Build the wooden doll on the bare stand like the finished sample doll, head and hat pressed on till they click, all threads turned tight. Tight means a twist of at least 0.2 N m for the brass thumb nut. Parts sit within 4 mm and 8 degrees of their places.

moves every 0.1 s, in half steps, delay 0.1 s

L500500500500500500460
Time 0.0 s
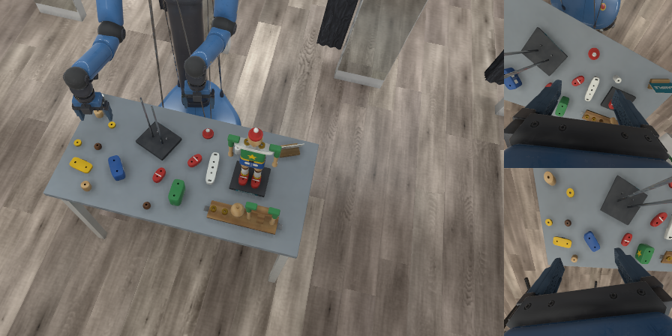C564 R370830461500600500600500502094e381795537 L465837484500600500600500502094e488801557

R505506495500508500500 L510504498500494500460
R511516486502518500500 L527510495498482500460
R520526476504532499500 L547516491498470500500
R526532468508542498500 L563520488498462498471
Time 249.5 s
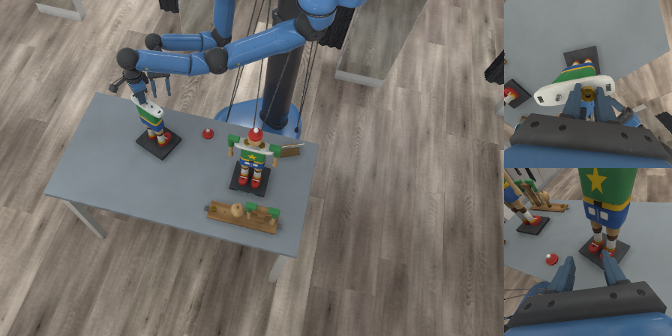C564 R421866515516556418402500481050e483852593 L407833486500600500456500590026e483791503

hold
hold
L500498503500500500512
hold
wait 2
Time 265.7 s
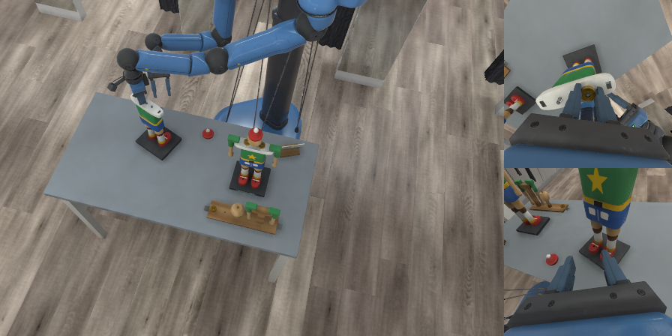C564 R421866515516556418402500481050e483852593 L408833486500600500457500590026e483792503

L499500502500500500510
hold
hold
hold
hold
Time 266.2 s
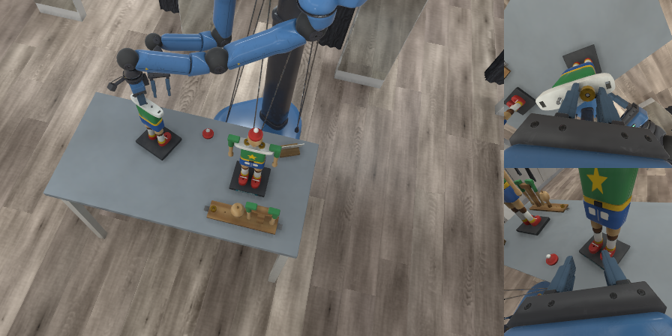C564 R421866515516556418402500481050e483852593 L407833487500600500458500591036e483791504

hold
L503498500
L503486500
L500472500
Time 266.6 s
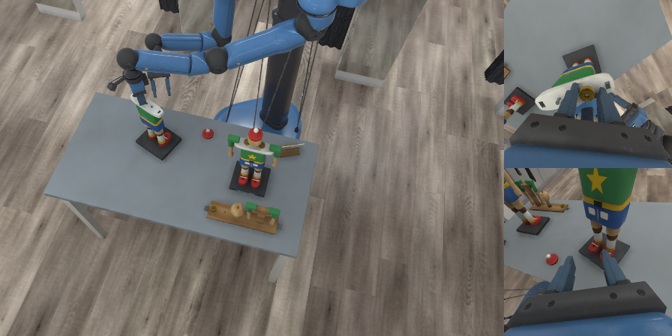C564 R421866515516556418402500481050e483852593 L407833487500600500458500591036e483791503

L492466494499498504500
L485468487497496508506
L472482470492490514500
L458498455488486523500
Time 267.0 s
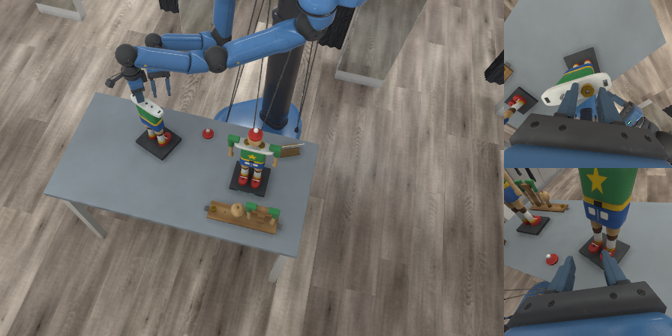C564 R421866515516556418402500481050e483852593 L405826485496600498455500589036e482788502

L459512444486482527500
L471520437483482527500
L494522437483482524500
L519520440484484523500
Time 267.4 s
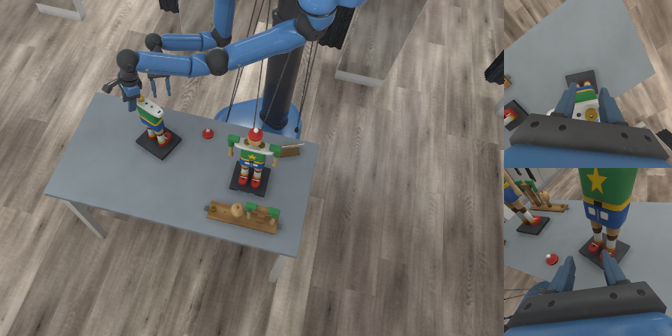C564 R421866515516556418402500481050e483852593 L398829472478596485444500583042e486796500

L546520439486488520500
L570520440487490518500
L587522434484492518500
L595524433480492520500
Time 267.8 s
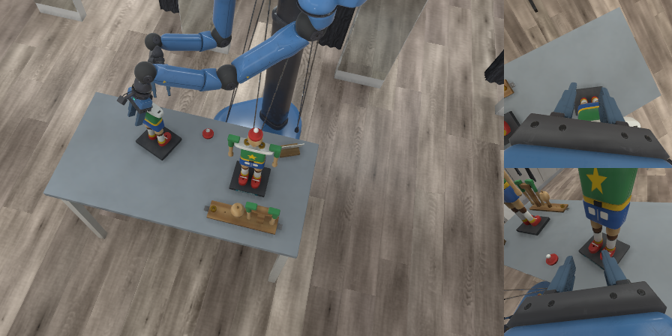C564 R421866515516556418402500481050e483852593 L409834458466590473437499577042e500818498

L593532436477492525500
L588544442473490530500
L575554453471490531500
L562556465472490529500
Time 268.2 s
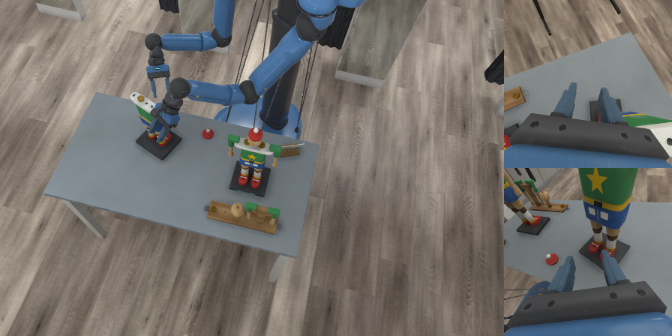C564 R421866515516556418402500481050e483852593 L429842445451575455432499573042e524839502

L547550479475492524500
L533542489479494519500
L518526496486496512500
hold
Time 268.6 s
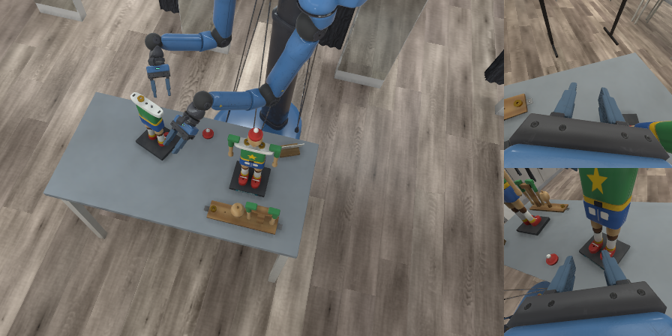C564 R421866515516556418402500481050e483852593 L438852441443557441428500569042e540847509

hold
hold
hold
hold
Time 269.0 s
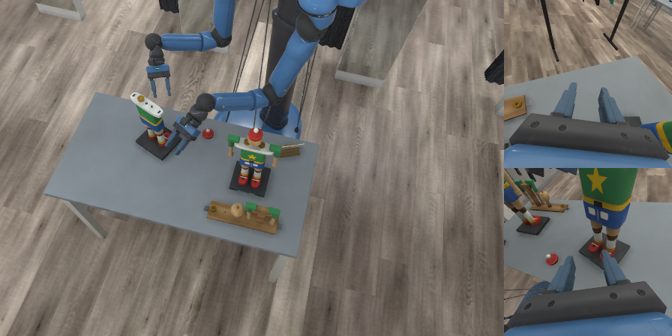C564 R421866515516556418402500481050e483852593 L439853441443556440428500569042e540847509

R500502500 L500502500
R500514500e500514500 L500514500e498514499
R500530500e500532500 L500530500e498532499
R500544500e500542500 L500544500e500542500
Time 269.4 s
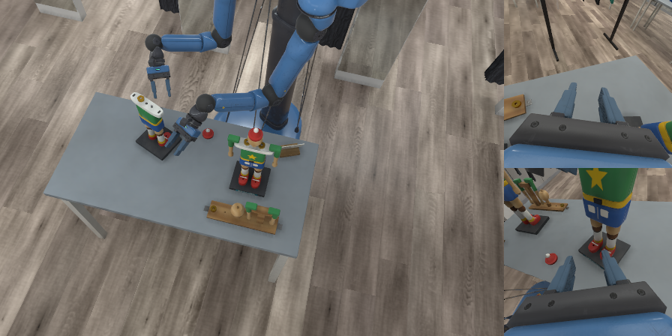C564 R421869515516556418402500481050e483855593 L439856441443556440428500569042e540850509

R500548500e502542501 L500548500e502542501
R500546500e502540501 L500548500e502542501
R500536500e500540500 L500538500e498540499
R502522501e498536499 L502522501e497534498
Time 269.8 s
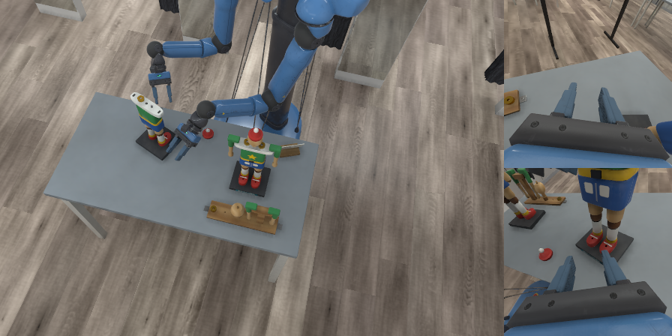C564 R421879515516556418402500481050e483862593 L438866441443556440428500569042e540857509

hold
R500500500
L500498500
hold
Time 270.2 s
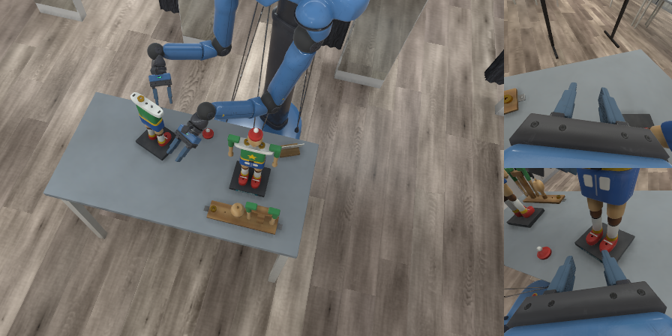C564 R421880515516556418402500481050e483866593 L439867441443556440428500569042e540861509

hold
L513508485500490500500
L528516468500478500500
L541524453500468500500
L551530443500460500500
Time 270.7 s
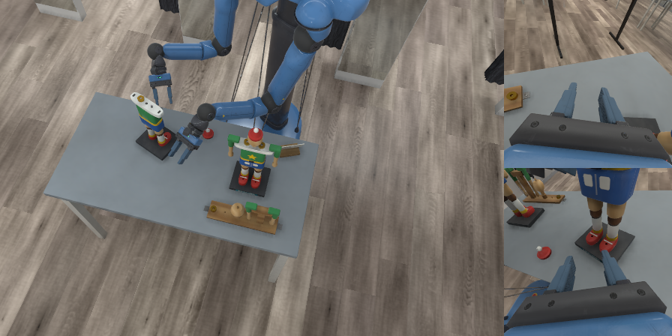C564 R421880515516556418402500481050e483866593 L443870436450556434420500561042e540862508

L563534432501450498500
L573538422501444498500
L577540420500440500500
L579540421500440500500
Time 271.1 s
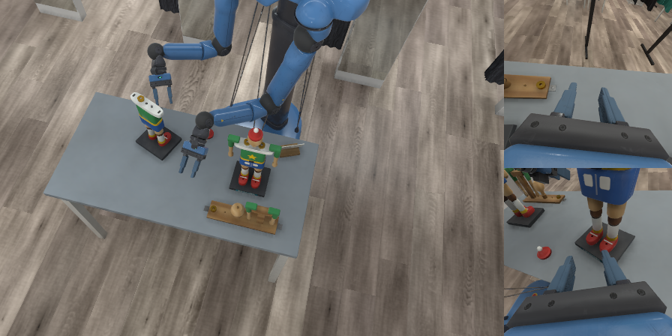C564 R421880515516556418402500481050e483866593 L457878420478557420404500526042e537860505

L576536424500442500500
L576534429500444500500
L565528441498452499500
L553520454500460497500
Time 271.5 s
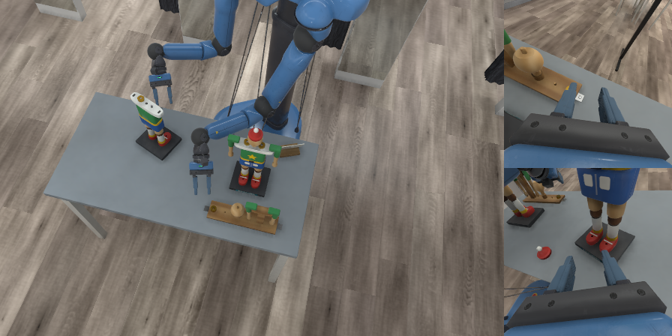C564 R421880515516556418402500481050e483866593 L474886404513556418401500483042e531855496

L539522469500470500500
L526528481500482500500
L513532492500492500500
L503528500
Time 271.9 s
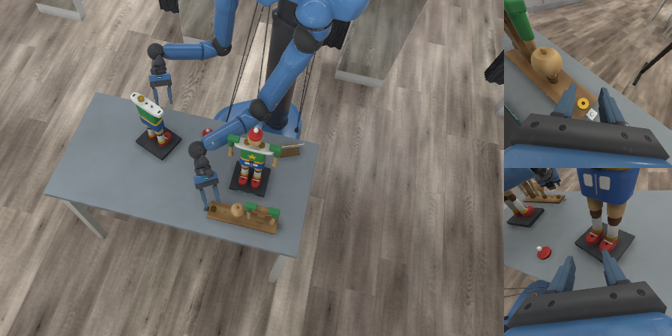C564 R421880515516556418402500481050e483866593 L481892398529556422406500465042e527851491

L499516502
hold
hold
hold
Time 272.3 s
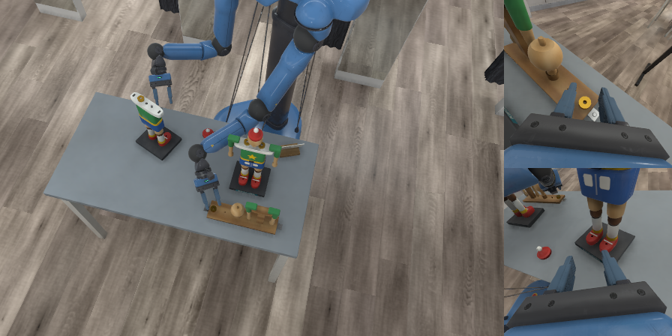C564 R421880515516556418402500481050e483866593 L481895398529556422407500464042e527851491

L500514500
L500528500
L500532500
L500528500
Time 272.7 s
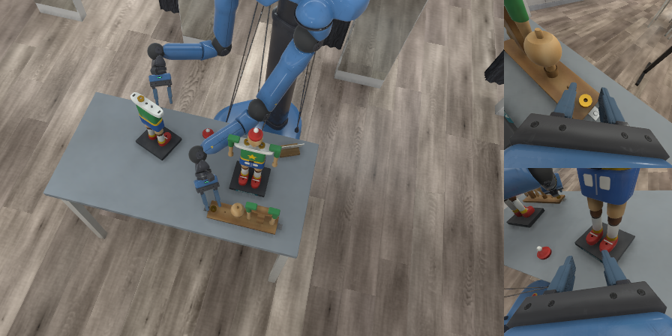C564 R421880515516556418402500481050e483866593 L481899398529556422407500464042e527851491

L500522500
L502514501
L502506501
hold
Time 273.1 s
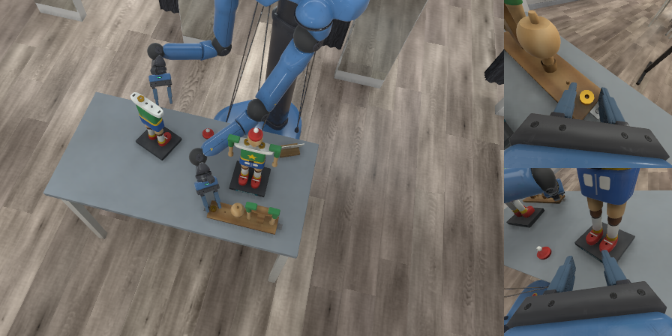C564 R421880515516556418402500481050e483866593 L481903398529556422407500464042e526850490

L500500500
L500500500500500500460
L500500500500500500460
L500500500500500500460
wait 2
L500498500500500500469
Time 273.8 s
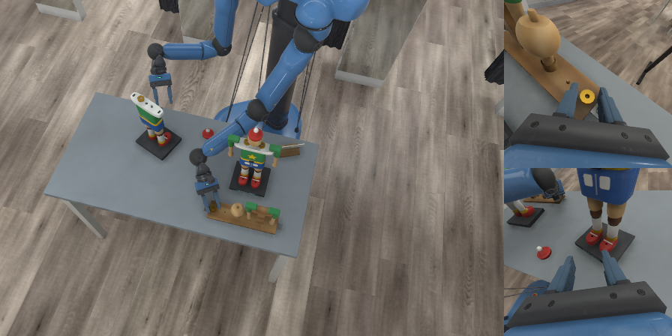C564 R421880515516556418402500481050e483866593 L481903398529556423407500465027e525850490

hold
hold
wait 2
L500486500
L499470502
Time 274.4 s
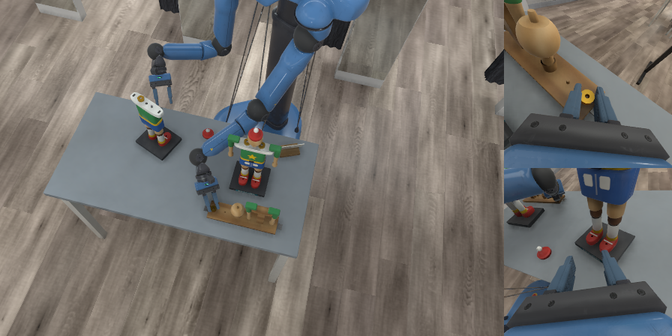C564 R421880515516556418402500481050e483866593 L481903398529556423407500464026e526850490

L494466508
L487468518
L476480530
L467492543
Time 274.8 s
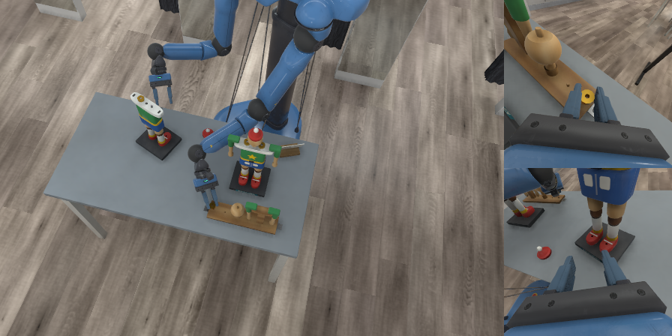C564 R421880515516556418402500481050e483866593 L480896400529556423406500465026e526851492

L459490554
L455486559
L461486551
L470488538
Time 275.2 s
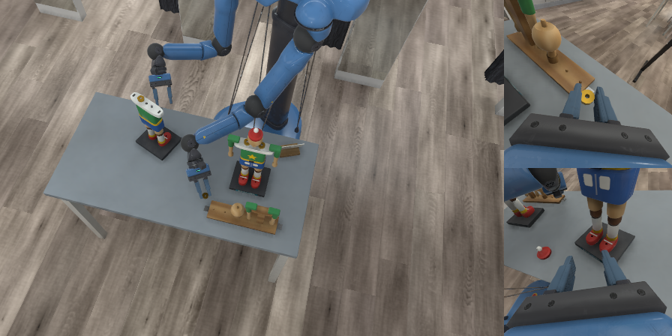C564 R421880515516556418402500481050e483866593 L470894412529556422406500465026e521850497

L483494520
L495498507
hold
hold
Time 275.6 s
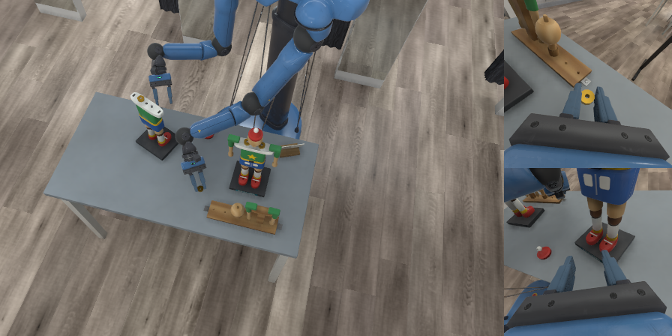C564 R421880515516556418402500481050e483866593 L467893416529556423407500464026e520850498

hold
R500492500e500494500 L500494500e498492499
R500482500e500484500 L500482500e498482499
R500472500e500472500 L500470500e498470499
